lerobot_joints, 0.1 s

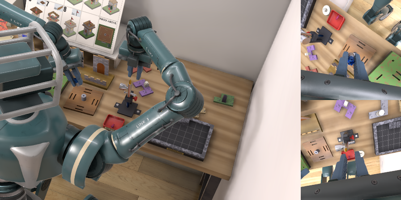R joints -43 145 65 100 -53 90 -133, 415 -153 201, 0 0 -100, 16 -99 0, 20. L joints 135 35 -114 126 -55 51 107, 328 28 134, 6 -40 -91, -48 79 -38, 14. Torso joints 256. Base. Camera -487 -577 1234, 61 24 -76, 47 -88 10
{"right_j1.pos": -42.8, "right_j2.pos": 144.6, "right_j3.pos": 65.2, "right_j4.pos": 100.2, "right_j5.pos": -52.6, "right_j6.pos": 89.6, "right_j7.pos": -132.8, "right_grip.pos": 18, "left_j1.pos": 135.3, "left_j2.pos": 35.4, "left_j3.pos": -113.5, "left_j4.pos": 126.0, "left_j5.pos": -55.2, "left_j6.pos": 51.0, "left_j7.pos": 107.1, "left_grip.pos": 13, "t1.pos": 256.1, "forward.pos": 0.0, "left.pos": 0.0, "turn_left.pos": 0.0}

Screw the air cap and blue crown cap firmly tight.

{"right_j1.pos": -40.4, "right_j2.pos": 139.1, "right_j3.pos": 64.1, "right_j4.pos": 99.6, "right_j5.pos": -53.3, "right_j6.pos": 93.8, "right_j7.pos": -138.8, "right_grip.pos": 18, "left_j1.pos": 136.6, "left_j2.pos": 31.6, "left_j3.pos": -113.8, "left_j4.pos": 123.2, "left_j5.pos": -53.6, "left_j6.pos": 50.8, "left_j7.pos": 113.8, "left_grip.pos": 7, "t1.pos": 256.1, "forward.pos": -0.2, "left.pos": 0.0, "turn_left.pos": 0.0}
